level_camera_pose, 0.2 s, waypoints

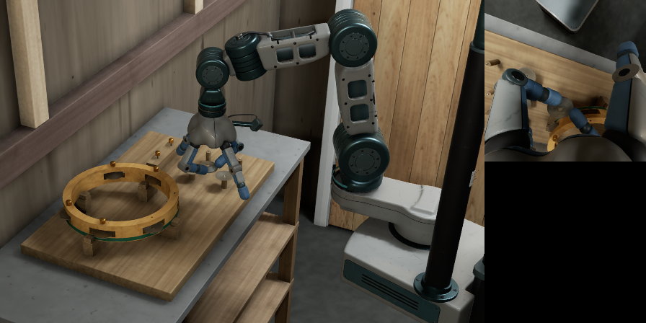R -34 961 1526, 1 100 1, -76 1 -64, 24, tips 0 -21 128, 114 0 146, 0 22 129, -115 0 146. Camera 1928, 2 52 86, 100 -4 0
R492740632501600501424501436024t500500500i500500500m500500500r500500500

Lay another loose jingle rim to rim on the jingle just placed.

R486740618501600500424501435010t500502499m500496498
